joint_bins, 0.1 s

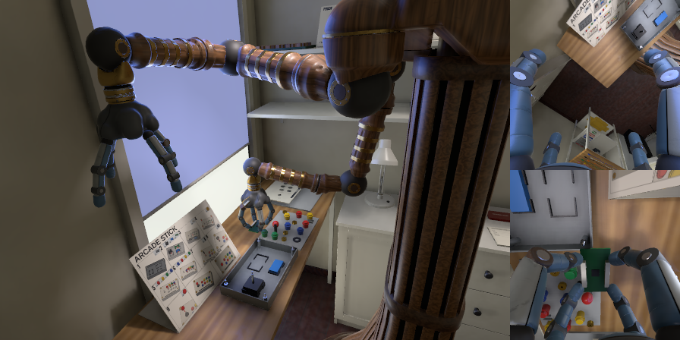R joints -32 6 16 99 -2 -105 61, 555 -95 959, 0 -1 -100, 70 -71 0, 65, tips 0 -41 179, 43 1 179, 0 44 179, -42 0 179. L joints -27 98 80 118 -102 -95 -2, 526 487 1450, 0 0 -100, 0 -100 0, 195, tips 0 110 179, 110 0 179, 0 -110 179, -110 0 179. Torso joints 643. Base. Camera -27 914 1722, 45 -80 -39, -88 -47 -7

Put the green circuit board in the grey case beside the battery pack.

123 127 123 129 129 128 138 66 128 128 128 128 128 128 128 128 128 128 128 128 128 128 128 128 128 128 128 255 128 128 128 128 128 128 128 128 128 128 128 128 128 128 128 128
